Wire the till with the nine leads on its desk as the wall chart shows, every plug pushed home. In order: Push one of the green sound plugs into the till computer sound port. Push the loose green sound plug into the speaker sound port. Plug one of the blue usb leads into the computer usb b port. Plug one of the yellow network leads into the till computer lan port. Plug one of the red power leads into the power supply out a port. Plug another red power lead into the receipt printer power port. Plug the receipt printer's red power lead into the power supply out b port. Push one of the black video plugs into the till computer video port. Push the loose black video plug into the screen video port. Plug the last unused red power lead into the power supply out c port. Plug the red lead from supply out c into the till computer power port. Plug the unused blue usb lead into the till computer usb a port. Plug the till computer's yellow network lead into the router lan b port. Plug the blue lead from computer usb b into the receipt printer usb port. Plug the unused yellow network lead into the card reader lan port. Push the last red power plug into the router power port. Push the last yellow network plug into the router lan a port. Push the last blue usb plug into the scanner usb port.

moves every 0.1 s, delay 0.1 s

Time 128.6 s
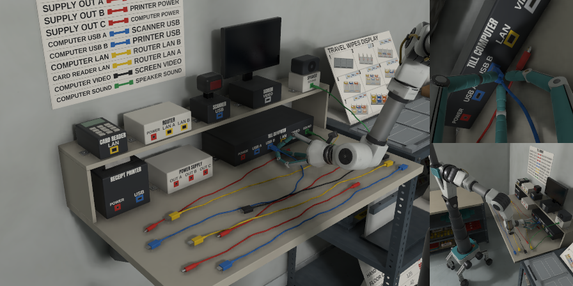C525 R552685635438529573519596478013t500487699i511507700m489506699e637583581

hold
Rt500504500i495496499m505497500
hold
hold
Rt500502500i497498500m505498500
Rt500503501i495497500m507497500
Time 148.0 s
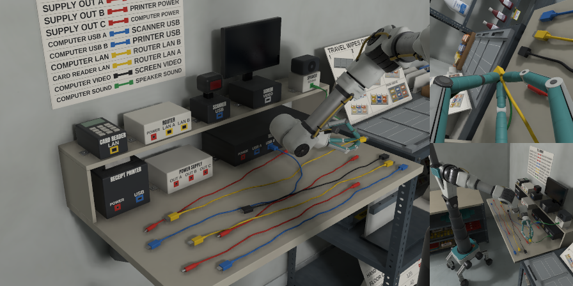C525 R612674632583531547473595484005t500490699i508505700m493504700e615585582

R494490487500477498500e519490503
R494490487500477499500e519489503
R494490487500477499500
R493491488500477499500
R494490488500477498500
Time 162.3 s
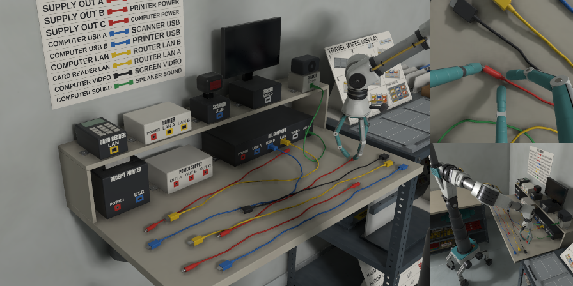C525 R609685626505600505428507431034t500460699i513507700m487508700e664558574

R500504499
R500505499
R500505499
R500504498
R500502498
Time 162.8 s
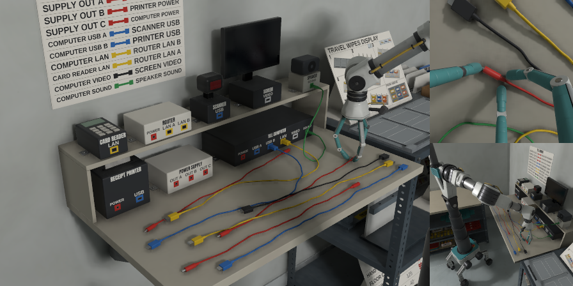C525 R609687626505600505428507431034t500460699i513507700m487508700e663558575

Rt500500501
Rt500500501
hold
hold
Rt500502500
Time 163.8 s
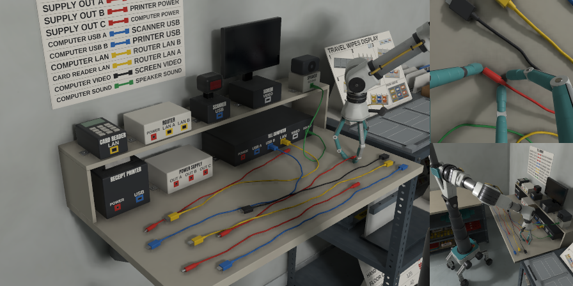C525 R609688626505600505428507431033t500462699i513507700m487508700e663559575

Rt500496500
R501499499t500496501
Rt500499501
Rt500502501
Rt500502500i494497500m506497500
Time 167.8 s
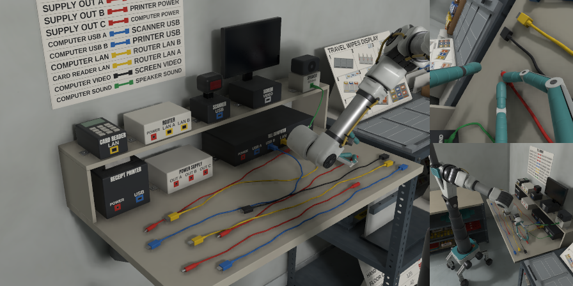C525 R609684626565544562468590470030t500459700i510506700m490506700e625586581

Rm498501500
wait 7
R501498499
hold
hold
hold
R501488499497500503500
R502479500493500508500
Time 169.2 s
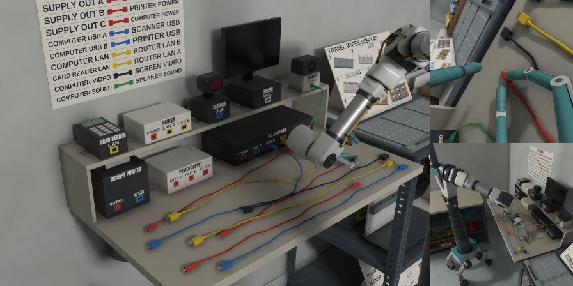C525 R609684626565544562468590470035t500459700i513507700m487507700e625586581

R504479502485500516500
R506487502479500522500
R507493503475500526500
R506495503474500527500
R506496504473500528500
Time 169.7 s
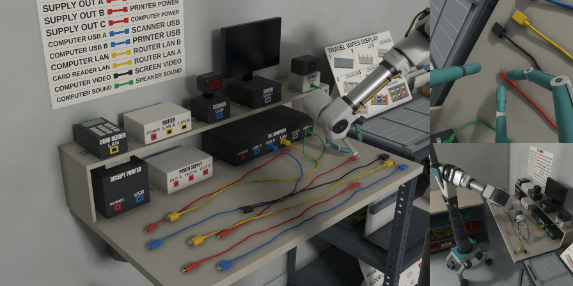C525 R610681626548575545446566448035t500459700i513507700m487507700e644571581

R506497505473500528500
R506497505475500527500
R505498505478500524500
R504498504483500520500
R503499502488500514500
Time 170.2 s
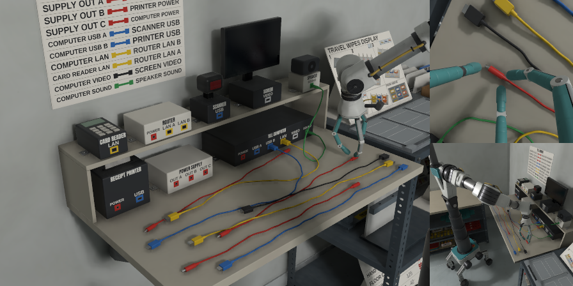C525 R610682626511599510428514432035t500459700i513507700m487507700e664558574

R502498500493500508500
R501498499
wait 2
R500499498500500500500
R500500498
R499505498500502500500
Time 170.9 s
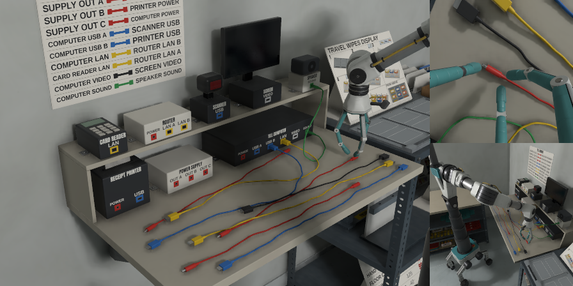C525 R610682626503600503428505431035t500459700i513507700m487507700e666557574

R498511498500503500500
R497512498500503500500
R498510498
R500506498
R501505498
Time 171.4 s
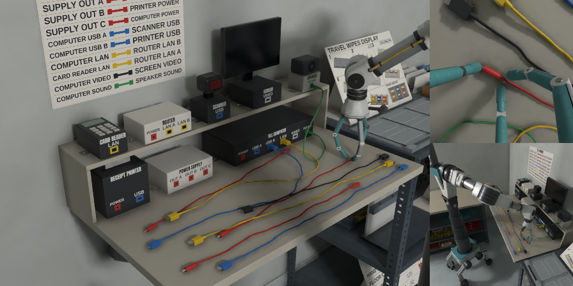C525 R609686626504600503426505433035t500459700i513507700m487507700e663558575

hold
Rt500501500
Rt500502499
Rt500503499
hold
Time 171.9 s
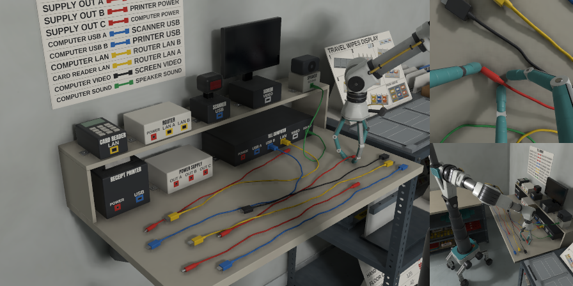C525 R609688626504600503426505433034t500460699i513507700m487507700e662559575

Rt500501500
Rt500499501
Rt500498502i494497500m506497500
Rt500497502
hold
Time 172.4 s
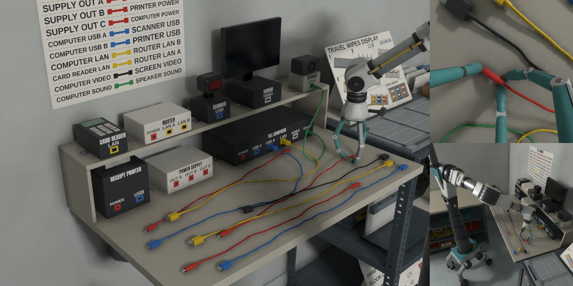C525 R609688626504600503426505433030t500459700i510506700m489506700e662559575

Rt500499500
Rt500502498
Rt500504497
Rt500505496
Rt500503498
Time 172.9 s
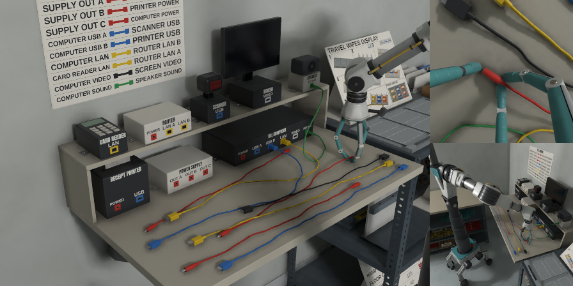C525 R609688626504600503426505433026t500460699i507504700m492504700e662559575

Rt500500501
Rt500498502
Rt500497502
Rt500497502
Rt500496503
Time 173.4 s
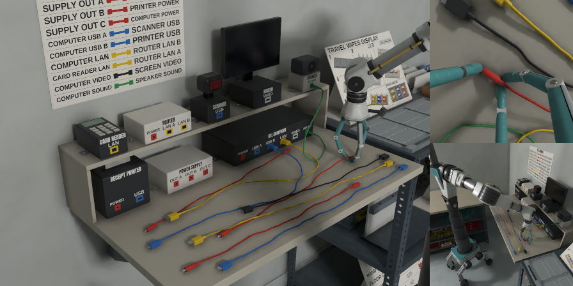C525 R609688626504600503426505433025t500460699i507504700m492504700e662559575

Rt500498502
R500499498501500499500t500502500
R500498498503500497500
R498497497506500493500t500502498
R497497495510500489500t500501499
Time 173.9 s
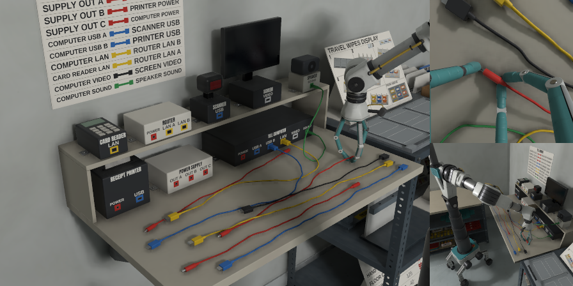C525 R609688626505600504426507433026t500459701i507504700m492504700e662559575

R496497494514500485500
R496497494516500483500
R496497495516500483500
R496497496516500483500
R496498495516500483500
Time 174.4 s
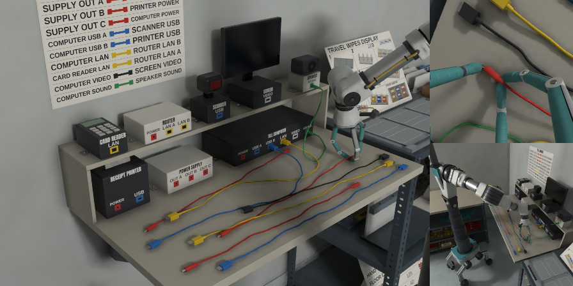C525 R609687626528593525431538438026t500460700i507504700m492504700e655564579

R496499495516500483500
R496499495516500483500
R497499495516500483500
R497500495516500483500e463526505
R497500496516500483500e459525504
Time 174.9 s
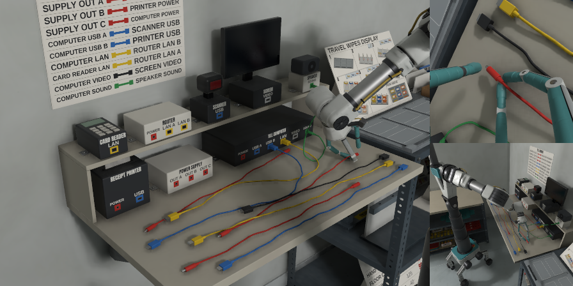C525 R608685626548576543443565449026t500460700i507504700m492504700e644572581

R497500496516500483500e459529501
R497500497516500483500e458529499
R499501496514500484500
R499500497510500489500
hold
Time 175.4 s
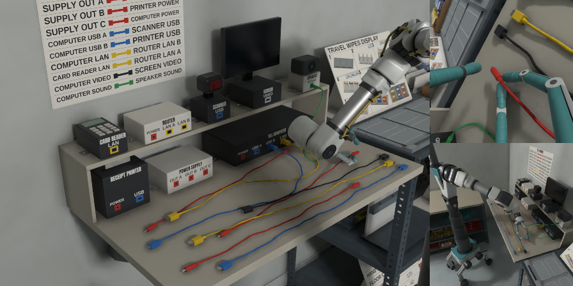C525 R608684626566547559465588469026t500460700i507505700m492504700e624585582

hold
hold
hold
Rt500504500
Rt500506501
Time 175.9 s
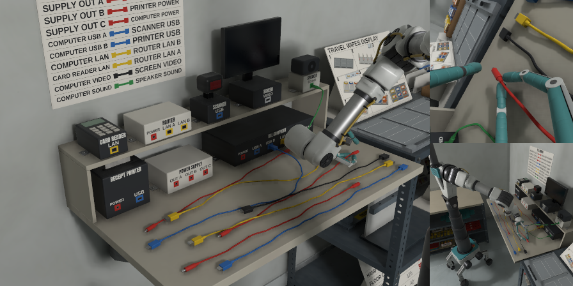C525 R608684626567544560467590471026t500460700i507505700m492504700e624586581

Rt500506501
Rt500506501
Rt500507501
Rt500508500
Rt500509500
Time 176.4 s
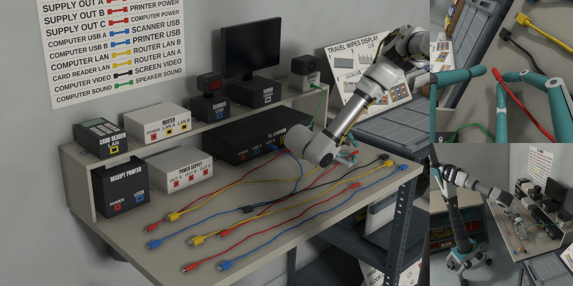C525 R608684626567544560467590471019t500470701i507505700m492504700e624586581

Rt500509499
Rt500509499
Rt500509499
Rt500508499
hold
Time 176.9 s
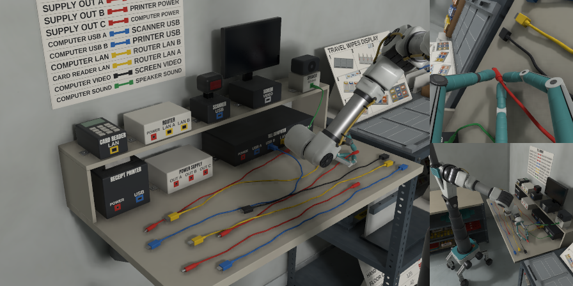C525 R608684626567544560467590471010t500484700i507505700m492504700e624586581

hold
Rt500503500i498499500m502499500
hold
Ri498498500m503498500
Rt500503500i497497499m504497499
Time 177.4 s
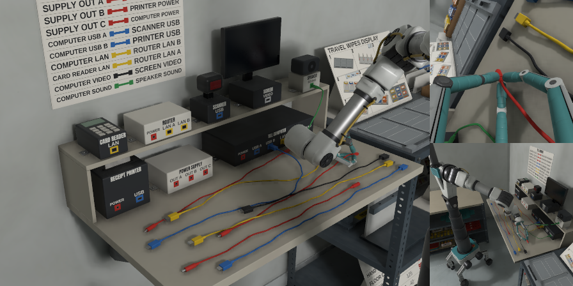C525 R608684626567544560467590471005t500490700i507505700m493505700e624586581

Rt500504499i496496498m505496498
Rt500505499i494496497m506495497
Rt500505498i494495497
Rt500506497i493495496m506495496
hold
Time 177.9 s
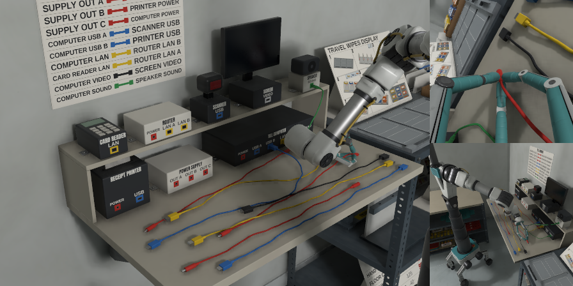C525 R608684626567544560467590471003t500491700i506503700m494503700e624586581

hold
hold
hold
R499490498
R497483496
R492478491
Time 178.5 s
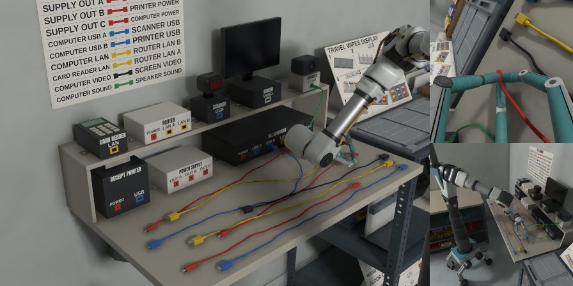C525 R608684626567544560467590471003t500491699i506503699m494503699e624586582

R488479487
R487483486
R489487488
R493492492
hold
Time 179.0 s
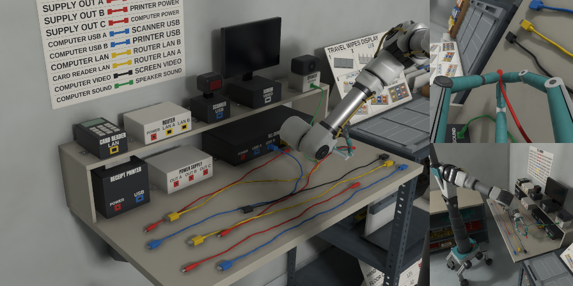C525 R603676621567544560467590471003t500491699i506503699m494503699e624583582

R500498498
hold
hold
R499494497501495499500
R496490495502490499500
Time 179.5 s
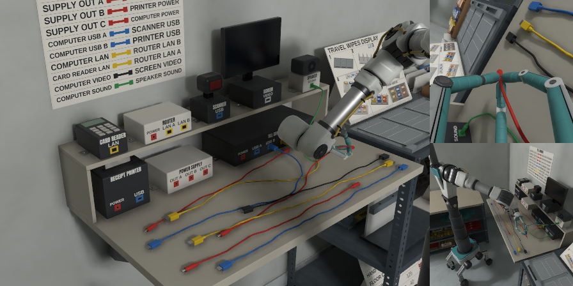C525 R603675621567544560467590471003t500491699i506503699m494503699e624583582

R494484494502483498500
R493480493503480498500
R493478493503478498500
R492478493504477498500
R490478492504476498500
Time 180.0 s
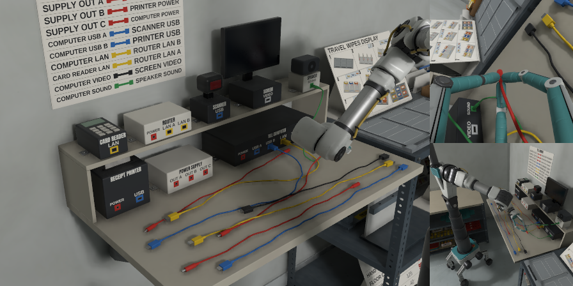C525 R598668620549540577478592466003t500491699i506503699m494503699e629581582

R488477490504476498500
R484476487504477499500
R479475484504477499500
R473474481505477500500
R469474478505477500500
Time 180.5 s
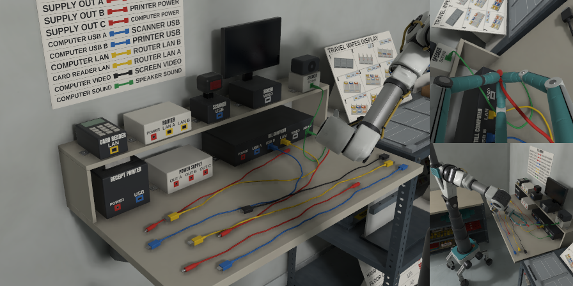C525 R589658616519535592492594466003t500491699i506503699m494503699e638577582

R467473477505477500500
R466473477504476500500
R464475476504476500500
R461477474504476501500
R456481471505477501500
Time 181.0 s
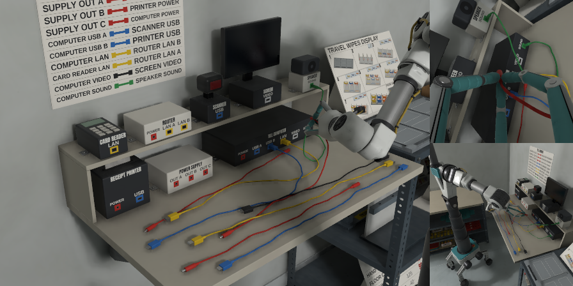C525 R569645606482529594505596472003t500491699i506503699m494503699e642575581

R451486468504478501500
R447492466504480501500
R445497466503482501500
R445503466503484501500
R445508465502486501500
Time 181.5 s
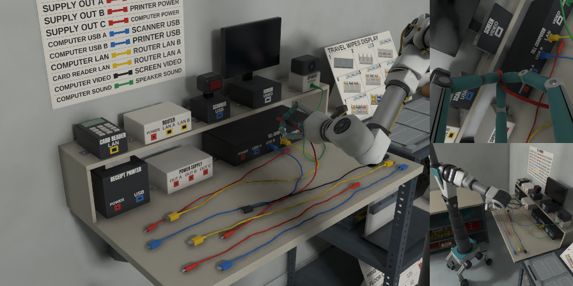C525 R544642591455523586511597479003t500491699i506503699m494503699e633581582

R445512465502488501500
R445515466502490501500
R446519467501491501500e453523492
R446523468501492501500e452522490
R447528470500493501500e452523486
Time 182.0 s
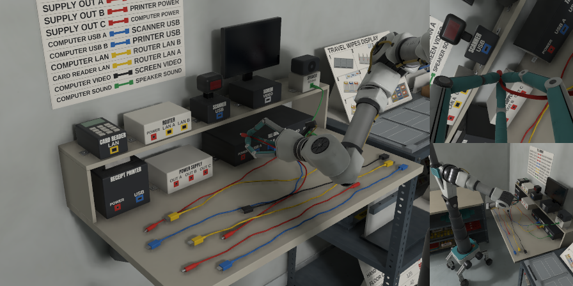C525 R521649578443521579512598483003t500491699i506503699m494503699e616590580

R448532472500495500500
R451536474500496500500
R453538476
R456539478
R460537480
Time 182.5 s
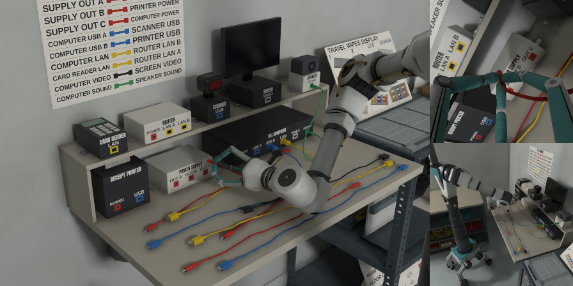C525 R496666566438520576513598485003t500491699i506503699m494503699e591605569

R467530484
R476522487e479512482
R487512492
hold
hold
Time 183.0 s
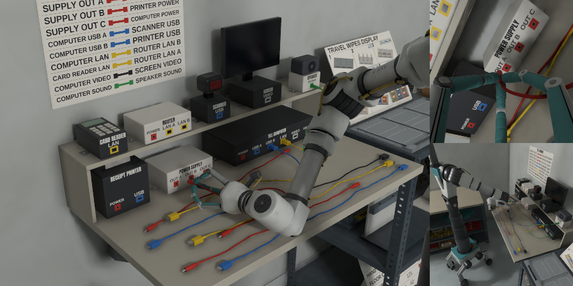C525 R486676561438520576513598485003t500491699i506503699m494503699e582611561

R501499499
hold
hold
Re496495501
Re487487501
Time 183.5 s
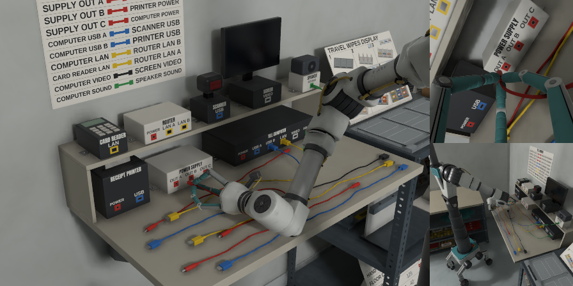C525 R486676561438520576513598485003t500491699i506503699m494503699e582611561

Re478480501
Re474476500
Re473475498
Re472474496
Re473475494
